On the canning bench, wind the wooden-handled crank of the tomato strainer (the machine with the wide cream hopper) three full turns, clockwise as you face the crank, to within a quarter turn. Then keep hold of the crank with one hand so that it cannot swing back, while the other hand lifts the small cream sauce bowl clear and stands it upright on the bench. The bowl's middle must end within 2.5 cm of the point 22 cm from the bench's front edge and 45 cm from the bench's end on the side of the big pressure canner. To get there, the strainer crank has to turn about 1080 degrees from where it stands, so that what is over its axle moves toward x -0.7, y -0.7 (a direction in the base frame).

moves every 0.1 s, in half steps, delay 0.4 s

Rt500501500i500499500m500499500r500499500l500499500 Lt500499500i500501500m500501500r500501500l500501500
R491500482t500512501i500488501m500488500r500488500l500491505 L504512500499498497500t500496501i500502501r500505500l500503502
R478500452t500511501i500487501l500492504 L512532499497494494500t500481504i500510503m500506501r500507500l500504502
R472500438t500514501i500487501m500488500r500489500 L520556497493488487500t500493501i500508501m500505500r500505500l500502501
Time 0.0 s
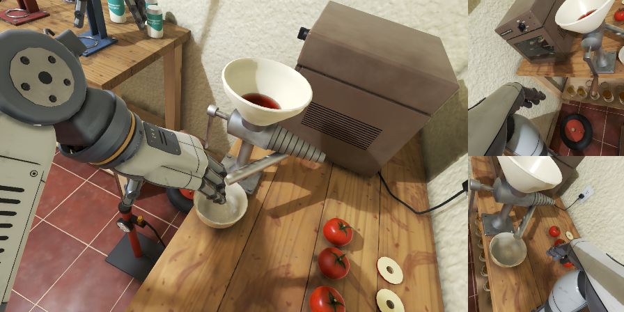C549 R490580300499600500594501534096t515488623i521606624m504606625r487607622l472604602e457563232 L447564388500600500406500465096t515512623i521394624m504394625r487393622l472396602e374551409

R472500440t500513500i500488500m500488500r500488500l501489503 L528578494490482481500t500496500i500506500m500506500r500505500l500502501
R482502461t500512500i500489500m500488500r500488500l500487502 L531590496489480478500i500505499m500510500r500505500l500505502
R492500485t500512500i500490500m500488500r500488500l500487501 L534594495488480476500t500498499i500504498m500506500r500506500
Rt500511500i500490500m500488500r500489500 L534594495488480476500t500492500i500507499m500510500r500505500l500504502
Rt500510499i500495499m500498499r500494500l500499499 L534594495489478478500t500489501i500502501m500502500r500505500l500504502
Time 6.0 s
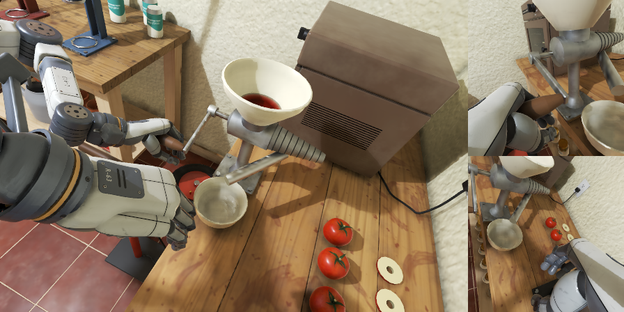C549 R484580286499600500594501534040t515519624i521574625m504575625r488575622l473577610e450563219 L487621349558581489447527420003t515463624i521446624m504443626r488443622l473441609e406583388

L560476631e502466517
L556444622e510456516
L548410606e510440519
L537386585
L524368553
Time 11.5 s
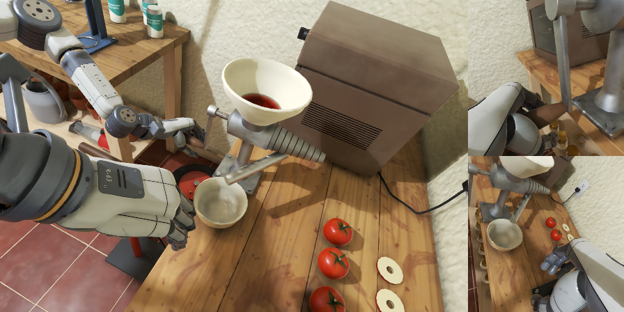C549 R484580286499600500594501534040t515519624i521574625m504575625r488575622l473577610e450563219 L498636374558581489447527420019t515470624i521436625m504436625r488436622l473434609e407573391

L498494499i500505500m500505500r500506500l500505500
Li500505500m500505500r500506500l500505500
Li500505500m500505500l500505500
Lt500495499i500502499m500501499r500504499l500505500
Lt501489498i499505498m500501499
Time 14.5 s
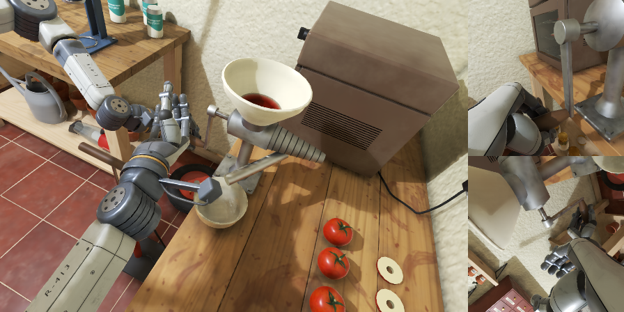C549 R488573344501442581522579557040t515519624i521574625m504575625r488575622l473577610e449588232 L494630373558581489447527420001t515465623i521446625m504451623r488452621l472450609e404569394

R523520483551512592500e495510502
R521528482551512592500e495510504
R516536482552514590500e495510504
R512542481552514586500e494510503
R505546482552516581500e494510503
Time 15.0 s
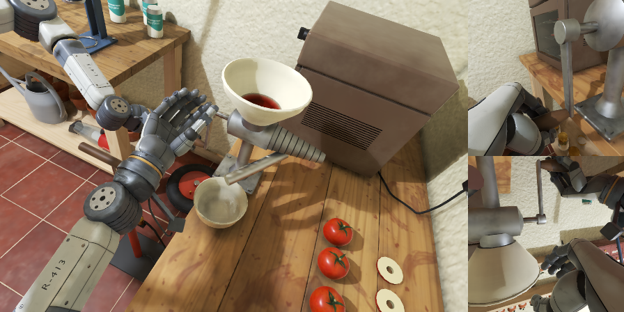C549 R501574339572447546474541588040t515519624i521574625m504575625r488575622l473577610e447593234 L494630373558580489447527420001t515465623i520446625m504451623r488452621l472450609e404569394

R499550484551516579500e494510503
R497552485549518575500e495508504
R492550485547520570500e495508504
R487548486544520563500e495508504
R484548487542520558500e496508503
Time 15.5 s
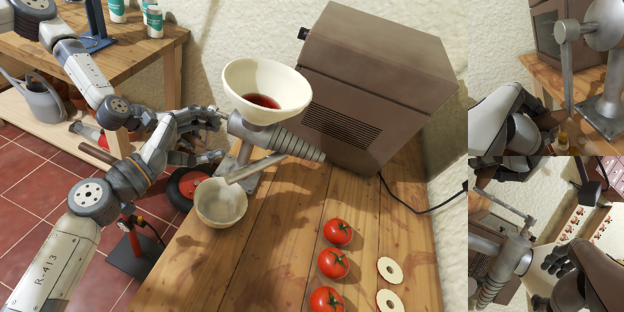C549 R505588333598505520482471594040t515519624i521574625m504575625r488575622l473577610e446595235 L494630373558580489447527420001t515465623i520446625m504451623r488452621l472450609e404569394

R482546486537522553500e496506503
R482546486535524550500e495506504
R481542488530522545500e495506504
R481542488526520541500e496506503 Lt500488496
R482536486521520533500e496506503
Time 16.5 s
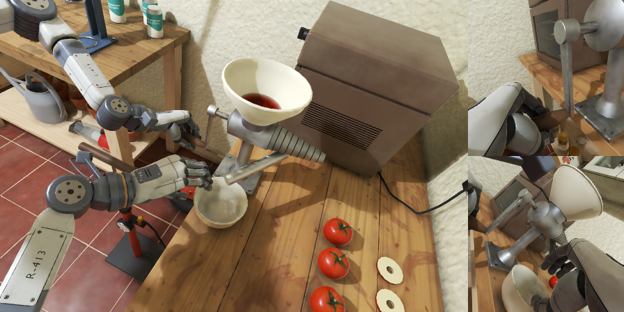C549 R496616325559579519566440546040t515519624i521574625m504575625r488575622l473577610e443599237 L494630373558580489447527420001t515464623i520446625m504451623r488452621l472450609e404569394

R496504498502504505500
R498502499
hold
hold
R510518503t500502500i500498500m500498500r500497500l500499500
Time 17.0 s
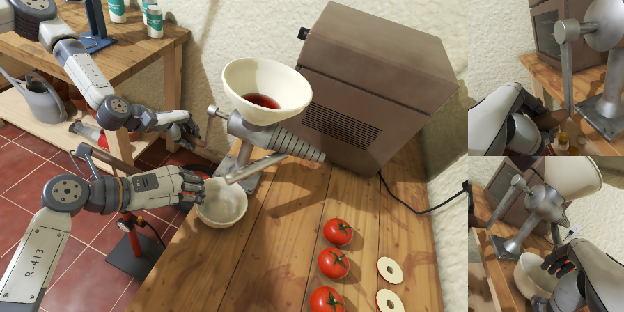C549 R493620324549585521578447533040t515519624i521574625m504575625r488575622l473577610e443600237 L494630373558580489447527420001t515464623i520446625m504451623r488452621l472450609e404569394

R520536508t500505500m500499500r500496500l500495500
R526546511t501517497i500491499m500495499r500496500
R526544511t500503500i500498500m500499500
R519536508t501510498i500493499m500495499
R512524506t499494502i500501501m500498501
R506512501t500504500i500497500m500499500
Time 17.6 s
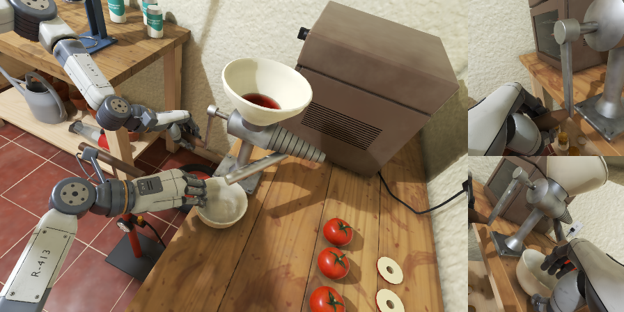C549 R495625324549585520578447533037t515521624i521573625m504573625r488572622l473575610e442601238 L495630373558580489447527420001t515464623i520446625m504451623r488452621l472450609e404569394

Rt499494502i500503501m500500501
Ri500502500
R500498500t500502501i500495500m500495500r500495500l500495500
Rt500505500i500494500m500494500
Rt500506500m500494500r500494500l500495500
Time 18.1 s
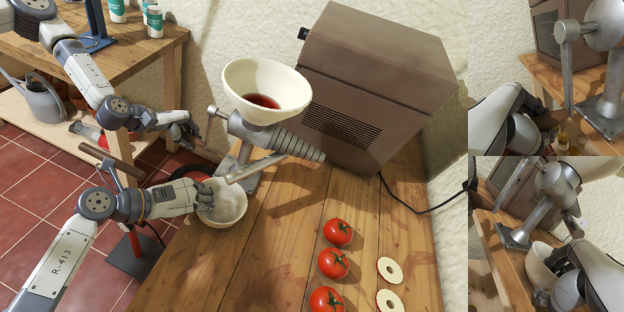C549 R500633326549585520578447533025t515528624i521567625m504569625r488570622l473572610e441603241 L495630373558580489447527420001t515464623i520446625m504451623r488452621l472450609e404569394

Rt500506500i500495500m500495500r500494500l500494500
Rt500505500i500494500m500494500r500494500l500494500
Rt500505500i500494500m500494500r500494500l500494500
Rt500505500i500494500m500494500r500494500l500496500
Rt500505500i500494500m500494500r500494500l500499499
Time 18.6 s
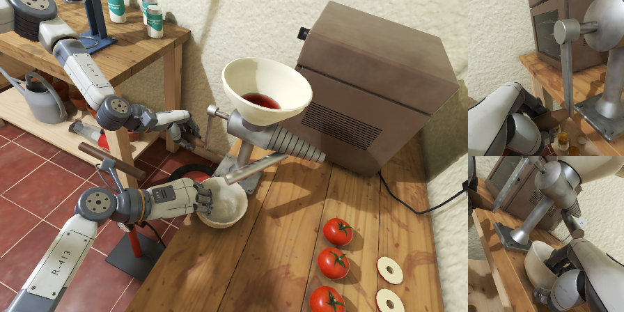C549 R500633326549585520578447533016t515532625i521563626m504563626r488564622l473567610e441603241 L494630373558580489447527420001t515464623i520446625m504451623r488452621l472450609e404569394

Rt500501499i500499499m500494499r500494500
Rt500509497i500494498m500498499r500493500l500498500
Rt502524490i499486494m500496497l500499500
Rt504536482i498479491m501493496l500498500 Lt499489497i500511496
R500496500t505539478i498477489m501492495r501493497l500496499
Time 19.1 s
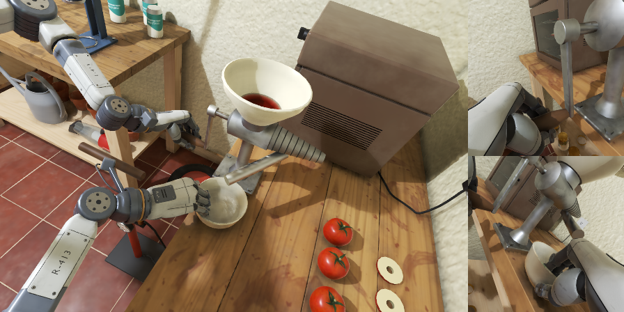C549 R500633326549585520578447533003t515537625i521556627m504554626r488555622l473561609e441603241 L494630373558580489447527420001t515464623i520446625m504451623r488452621l472450609e404569394

R499480502r501492496l500497499e510490498
R500464500l500497499e513484496
R505456494t503537479i498476488r501495497l500498500
R508460489r501496498l500499500
R505474491
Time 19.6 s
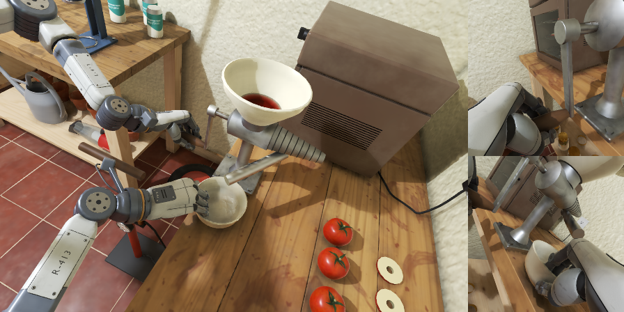C549 R500633326548585520579448533000t517540624i522555626m505551624r487550622l473560609e441603241 L494630373558581489447527420001t515465623i522446625m504451623r488452621l472450609e404569394

hold
R500498500
hold
R501496498
R510490485501506498500 Lt500488496
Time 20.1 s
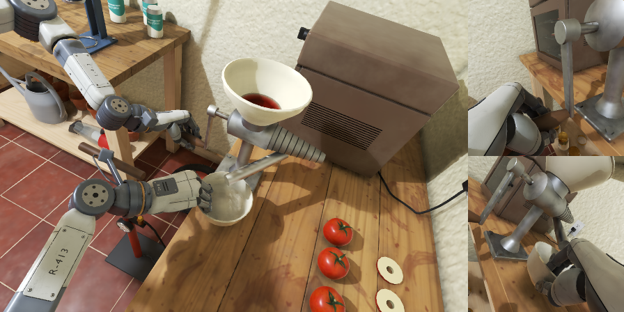C549 R501625325548585520578448533000t517540624i521555626m505551624r487549622l472558609e444600239 L494630373558581489447527419001t515465623i522446625m504451623r488452621l472450609e404569394

R523482469501512498500
R538474450499518497500
R550470436499522497500t502536479r501495498l501499500e509478478
R556476428501524498500
R556488428500524500500
R556502428500524500500
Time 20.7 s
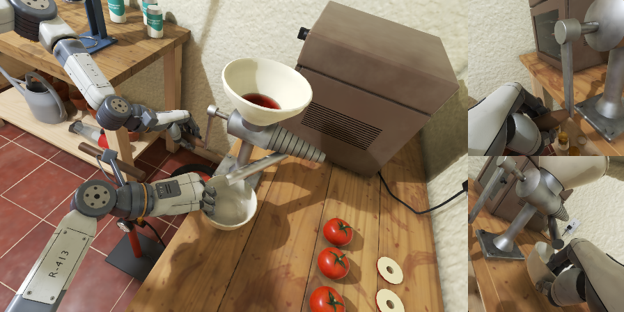C549 R504623321549585518580447529000t517540624i521555626m505551624r487549622l472558609e444599238 L494630373558581489447527419001t515465623i522446625m504451623r488452621l472450609e404569394

R555514429499520497500t501536480m500493497r501497498l500499500
R544532442499510497500
R532542456
R517546475r502494497l501498499e494504495
R505544491
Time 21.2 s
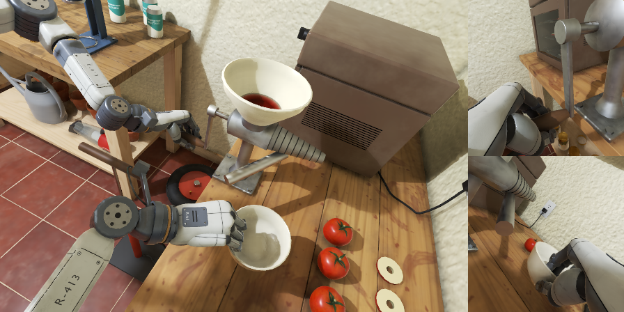C549 R519619302552585507584447511000t517541624i521555626m505551624r487548622l473558609e445595232 L494630373558581489447527419001t515465623i522446625m504451623r488452621l472450609e404569394

R498534499
R497522501
Lt501489497
R500500500
hold
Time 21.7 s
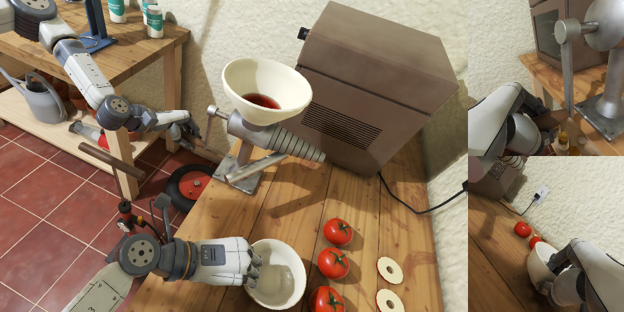C549 R527630291553585505584447507000t517540624i521555626m505551624r488548621l473557609e443596230 L494630373558581489447527419001t515465623i522446625m504451623r488452621l472450609e404569394

hold
R498500499500500500500t500528487i499481492m500495498r500497498l500500501
Rt499510497i500494498m500498499r500499499l500500501
Rt500499500i500501500m500501500r500501500l500501500
Rt500497500i500503500m500503500r500503500
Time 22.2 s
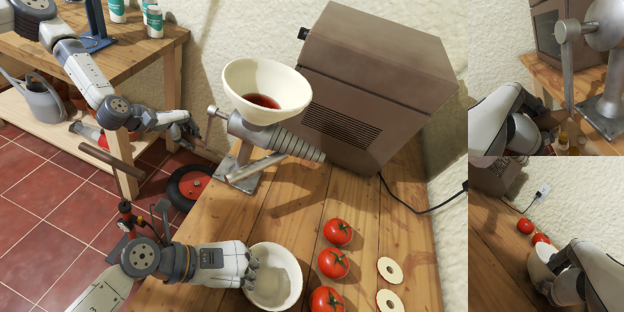C549 R527633292553585505584447508000t517540624i521555626m505551624r488548621l473557608e442597231 L494630373558581489447527420001t515465623i522446625m504451623r488452621l472450609e404569394

Rt500496500i500505500m500505500r500505500
Rt499485500i500515500m500517501r500521500l499516500
Rt499485500i500516499m500515501r500518501l500518500
R500500500t499490500i500508499m499511500r500511500l500513500
Rt499497500i500500499m499503500r500504500l500502500
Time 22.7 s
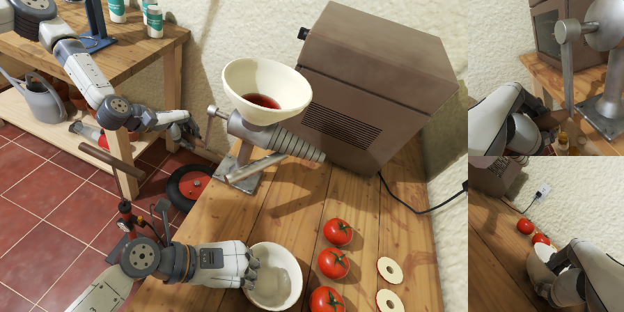C549 R527633292553585505584447508003t517538624i521558626m505553624r488551621l473558609e442597231 L494630373558581489447527420001t515465623i522446625m504451623r488452621l472450609e404569394

hold
R498496499t500499500i501500500m500502500r500504500l499500500
R491484500i500501500l500501500
R481468497t500495500i500505500m500506500r500505500l500505500
R470450498t500483500i500516500m500517500r500516500l500515500
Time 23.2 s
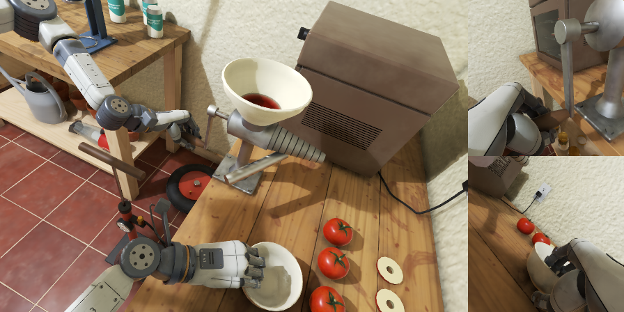C549 R526634292553585505584447508031t515524625i521570625m504569625r488569622l473574609e442597231 L494630373558581489447527420001t515465623i522446625m504451623r488452621l472450609e404569394

R460438499t500472500i500527500m500523501r500521501l499524496
R452432502t500473499i500527500m500528500r500526501l500523493
R446434503t500480498m500521500r500520499e504478479
R448440504i500508499m500512499l500507496
R453448504i500503499r500506499
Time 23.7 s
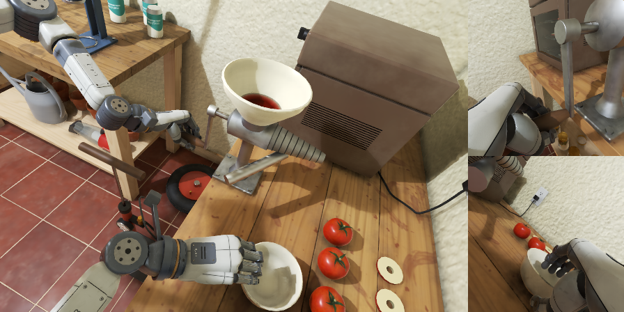C549 R521625291553585505584447508052t515513625i521581625m504581625r488581622l472585610e442595227 L494630373558581489447527420001t515465623i522446625m504451623r488452621l472450609e404569394

R463460506
R476474503r500501500
R487486502l500499501
hold
Rl500501500
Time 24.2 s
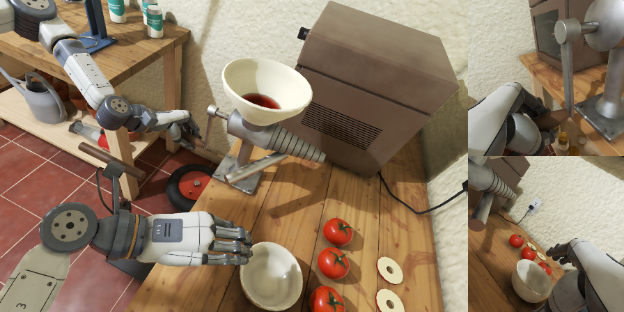C549 R508609293553584505584446508096t515488623i521605624m504606625r488607622l472604602e442591223 L494630373558581489447527420001t515465623i522446625m504451623r488452621l472450609e404569394

hold
Lt501491497i499509497
Lt500497499i500503499
Lt500501500i500499500m500499500r500499500l500499500
Lt500503500i500497500m500496500r500496500l500496500
Lt500504500i500495500m500494500r500494500l499495500
Lt500514500i500486499m500485501r500483500l500480500
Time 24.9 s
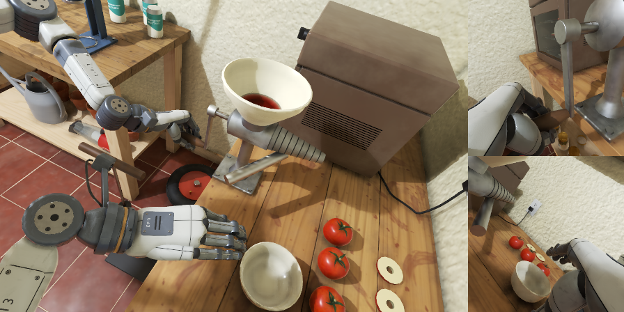C549 R506606293553585505584447508096t515488623i521606624m504606625r488607622l472604603e442590223 L494630373558580489447527420002t515465623i522446626m504451623r488452621l472450609e404569394

Lt500515501i500482499m500486502
Lt500507501i499489500m500486502
Lt500499500i499497500r500492500l501494500
Lt500496500i499502500
L497500501t500502500i500497500m500493500r500491500l500494500
L490488502t500516500i500484500m500483500r500486501l500483499e494486508
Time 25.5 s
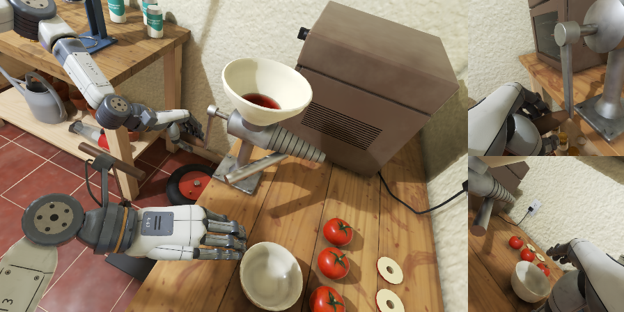C549 R506606293553585505584447508096t515488623i521606624m504606625r488607622l472604603e442590223 L494630373558580489447527420028t515478624i522432625m504438624r487438621l472433610e404569394

L479476505t500527500i500473500m500473500r500477501l499475495e484476517
L461470514t500527499i500472499m500475501r500473501l500476493
L444474520t500520498m500480499r500477499l500485494
L437482526i500492498m500489499
L435490529l500498499
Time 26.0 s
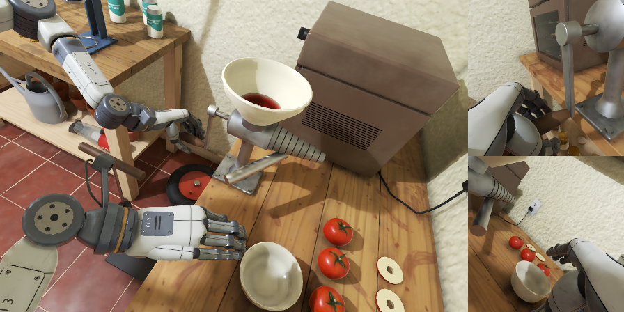C549 R506606293553585505584447508096t515488623i521606624m504606625r488607622l472604603e442590223 L493629373558581489447527420044t515482624i521423626m504424625r487424622l472421610e404568395

L438494528m500498500
L443494527i500499500r500499500e445488523
L456496520
L471498512
L486500506
